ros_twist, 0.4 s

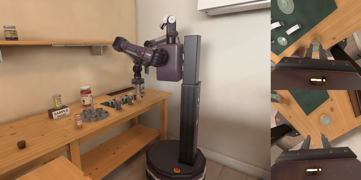R 391 -254 235, 0 -1 -100, 76 -65 0, 38. L 360 -11 99, 0 0 -100, -79 -62 0, 21. Base. Camera -374 1272 494, 50 -83 -25, -86 -50 -3

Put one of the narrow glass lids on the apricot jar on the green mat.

right_twist: {linear: {x: 0.000, y: 0.000, z: 0.000}, angular: {x: 0.00, y: 0.00, z: 0.00}}
right_gripper: {position: 0.038}
left_twist: {linear: {x: 0.000, y: 0.000, z: 0.000}, angular: {x: 0.00, y: 0.00, z: 0.00}}
left_gripper: {position: 0.038}
cmd_vel: {linear: {x: 0.000, y: 0.000}, angular: {z: 0.000}}
